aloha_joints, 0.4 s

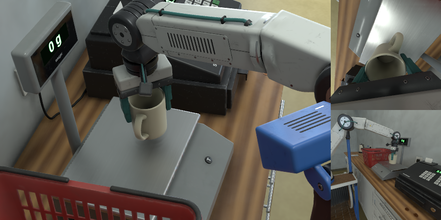R joints -67 30 73 0 76 31, 499 597 195, 0 0 -100, -59 81 0, 79. Camera -257 296 973, 68 23 -69, 26 -96 -7
[-1.174, 0.528, 1.282, -0.005, 1.331, 0.547, 0.72]

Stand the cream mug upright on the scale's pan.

[-1.234, 0.584, 1.253, -0.001, 1.303, 0.604, 0.63]
